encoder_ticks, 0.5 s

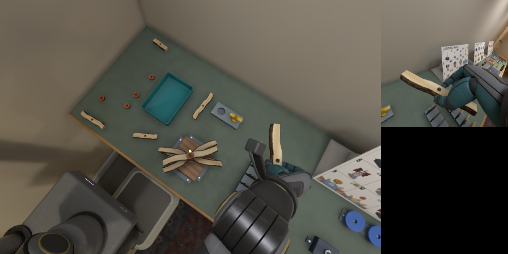R joints 89 42 83 84 116 -52 -108, 528 -285 352, 38 18 -91, 43 -90 0, 8, tips 13 25 104, 13 53 105, 6 38 53. Torso joints 573. Base. Camera 417 -138 729, 19 13 -97, 57 -82 0
3061,2525,2990,2999,3371,1459,822,8,13,25,104,13,53,105,6,38,53,573,0,0,2048

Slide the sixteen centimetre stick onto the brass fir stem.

3305,2657,3241,3156,3478,1437,491,0,14,40,99,15,38,100,6,38,53,573,0,0,2048
